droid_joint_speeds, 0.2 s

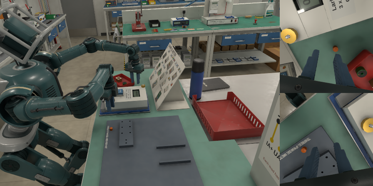R joints 106 32 -97 109 -76 87 104, 405 -89 97, 0 0 -100, 47 88 1, 30. L joints 103 27 -102 67 103 -88 -89, 577 180 89, 1 0 -100, -79 61 0, 30. Torso joints 266. Base. Camera 418 -1020 710, 13 85 -51, 98 -18 -5

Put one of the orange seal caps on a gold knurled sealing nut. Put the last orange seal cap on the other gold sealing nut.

[-0.14, 0.56, -0.06, 0.36, -0.20, -0.04, -0.98, 0.73, -0.02, 0.35, -0.18, 0.42, -0.01, 0.25, 1.00, 0.73, -0.003, 0.000, 0.000, 0.00]
